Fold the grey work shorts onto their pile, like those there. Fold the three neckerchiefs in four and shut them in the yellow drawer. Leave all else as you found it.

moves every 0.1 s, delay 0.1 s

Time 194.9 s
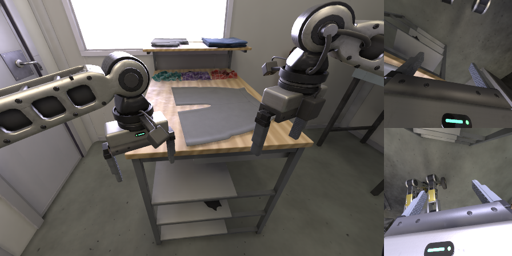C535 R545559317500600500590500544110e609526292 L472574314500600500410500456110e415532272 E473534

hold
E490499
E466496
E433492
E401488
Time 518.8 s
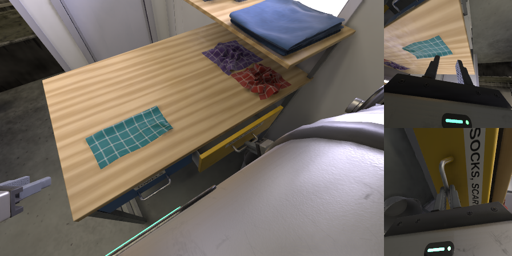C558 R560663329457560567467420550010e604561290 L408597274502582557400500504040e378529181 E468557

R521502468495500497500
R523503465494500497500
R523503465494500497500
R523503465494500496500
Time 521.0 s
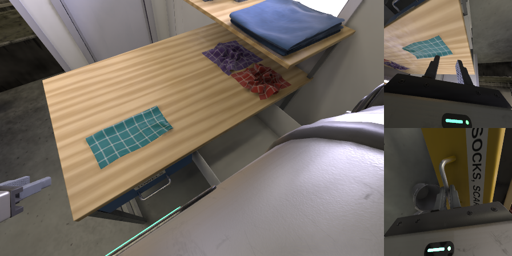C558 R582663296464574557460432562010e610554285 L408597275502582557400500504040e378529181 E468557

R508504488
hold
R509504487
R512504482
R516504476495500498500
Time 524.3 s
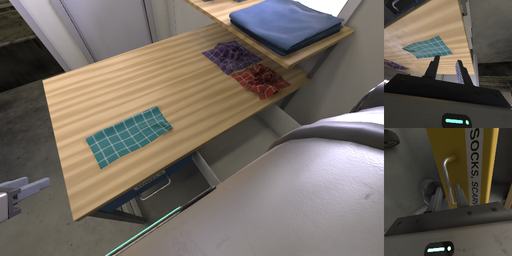C558 R592659279465576555458435564030e611552281 L407596274502582557400499504040e379529179 E468557

R495453498498507509500 L488500491
R488451502498509511500 L487500490
R483454504498509512503 L488500490
R480467507498509512500 L490500492
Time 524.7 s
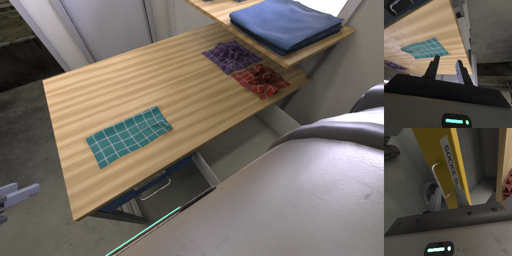C558 R591640277463574556471433569033e612541288 L403596270502582557400500504040e381529173 E468557

R478481510497508512500 L492500494
R475490516496507512500 L493500495
R472494522496507512500 L494501495
R467495528496507512500 L495501496
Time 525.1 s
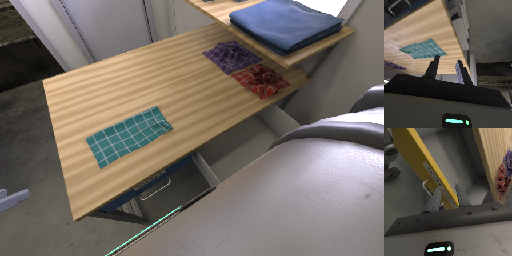C558 R582630281457570558491433574036e611535294 L399596267502582557400500504040e383529169 E468557

R464496532496506511500 L496500496
R462496536495506511500 L496500496
R460496538495507512500 L496500497
R458496539496507512500 L496500497
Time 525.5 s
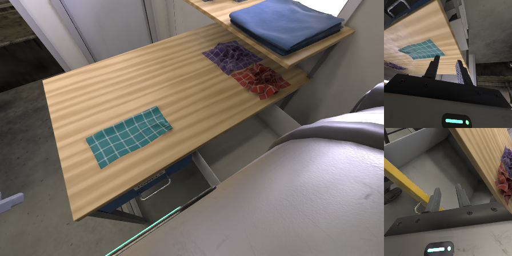C558 R567629295452566558510438578036e609531298 L397596266502582557400500504040e385529166 E468557

R457496538496507511500 L496500497
R458496536495506511500 L496500497
R459497534495506511500 L496500497
R460497529495507509500 L496500497
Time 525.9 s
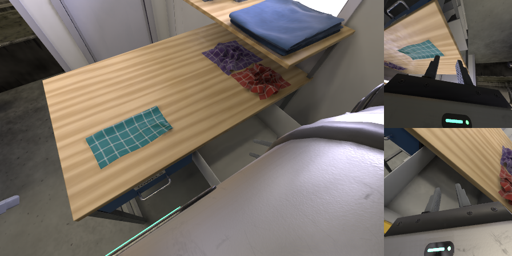C558 R549627311447561559528447580036e608531300 L395596264502582557400500504040e386529165 E468557

R461496525494507508500 L497500497
R461496522493507505500 L497500497
R460497521493507503500 L496500497
R457497519492507503500 L496500497
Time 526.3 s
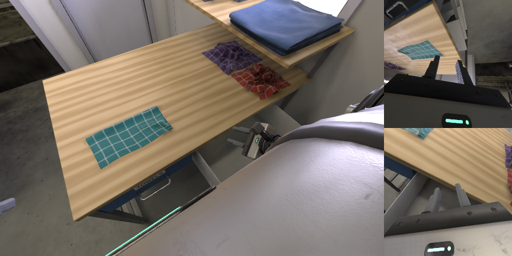C558 R530625324447560560543459580036e607541298 L394596263502582557400500504040e387529163 E468557

R455496517491507503500e488534502 L496500497
R454496515491507503500 L496500497e504502495
R453497514491506502500 L496500497
R453498511491506502500 L496500497
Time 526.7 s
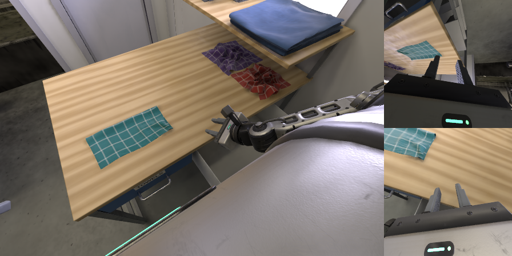C558 R513624331449564558552469580036e603552299 L392596262502582557400500504040e388529162 E468557

R452497509491507502500 L496500497
R453498506491507502500 L496500497
R453498504492507503500 L497500498
R454499501492507503500 L498500498
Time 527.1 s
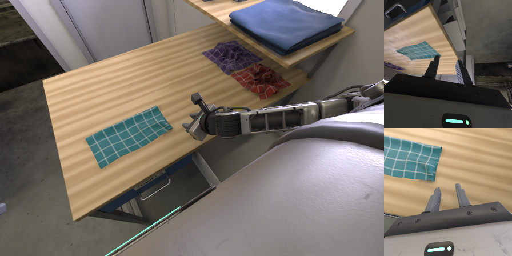C558 R492623335453570554560481578036e589570303 L390596260502582557400500504040e389529160 E468557

R456499499492507502500e455525507 L498500498
R458500496492506501500
R459501493492505499500 L498500499
R460502491492504497500
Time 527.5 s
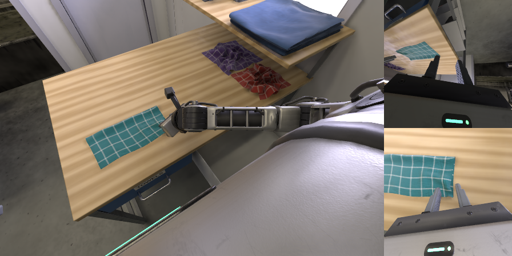C558 R473622335455574550568492573036e570581306 L390596260502582557400500504040e389529159 E468557

R459501490493504496500 L499501499
R458501489493504495500 L499501499
R458501487493503495500 L499500499
R458502486493503495500e446498497 L499500499
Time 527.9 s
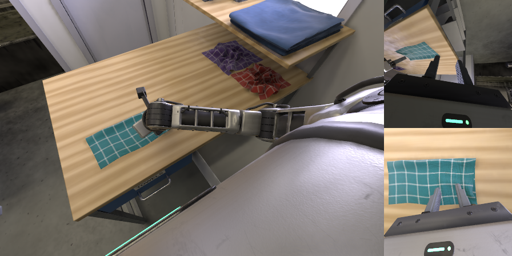C558 R455623331463582543572497569036e548587306 L389597259502582557400500504040e390529159 E468557

R457502484493504495500e446495495 L499500499
R456501483493504495500
R456502481492503495500
R457502479492503496500
